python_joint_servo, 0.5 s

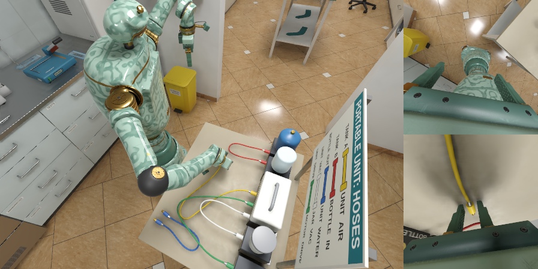R joints 92 65 -117 110 92 -43 3, 449 -277 15, 24 34 -91, -81 59 1, 28. L joints 145 40 -103 131 161 -100 114, 290 138 336, 0 0 -100, 0 -100 0, 110. Torso joints 346. Base. Camera 380 -740 898, -4 58 -81, 100 1 -4
right.servo_j([1.601, 1.140, -2.046, 1.913, 1.602, -0.751, 0.052])
right.gripper.move(0.028)
left.servo_j([2.525, 0.704, -1.790, 2.284, 2.810, -1.739, 1.997])
left.gripper.move(0.110)
torso.move(0.346)
base.move(0.000, 0.000, 0.000)

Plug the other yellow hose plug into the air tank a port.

right.servo_j([1.616, 1.150, -2.041, 1.928, 1.614, -0.769, 0.058])
right.gripper.move(0.000)
left.servo_j([2.525, 0.704, -1.790, 2.284, 2.811, -1.739, 1.997])
